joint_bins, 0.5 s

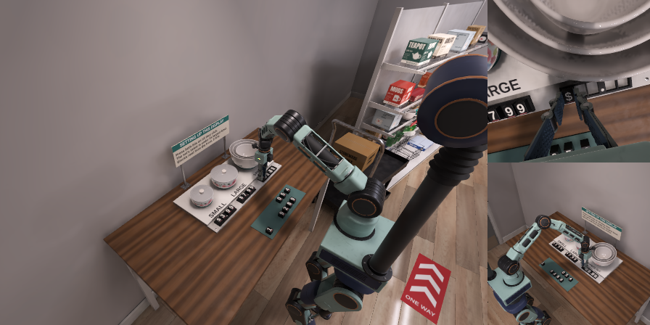R joints -4 57 -37 87 41 50 -47, 558 -191 46, 0 0 -100, 0 -100 0, 23. Torso joints 406. Base. Camera 50 694 944, 46 -63 -62, -81 -59 1

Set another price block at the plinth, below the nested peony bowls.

128 129 129 127 128 128 128 71 128 128 128 128
